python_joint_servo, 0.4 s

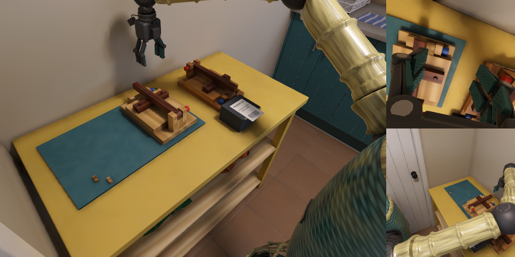R joints 118 30 55 71 120 81 39, 915 -229 197, 1 0 -100, -12 -99 0, 80. Torso joints 532. Base. Camera 278 367 670, 40 -58 -71, -80 -60 4
arm.servo_j([2.068, 0.516, 0.968, 1.240, 2.089, 1.410, 0.673])
arm.gripper.move(0.080)
torso.move(0.532)
base.move(0.000, 0.000, 0.000)

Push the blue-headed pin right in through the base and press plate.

arm.servo_j([2.067, 0.516, 0.967, 1.243, 2.088, 1.408, 0.675])
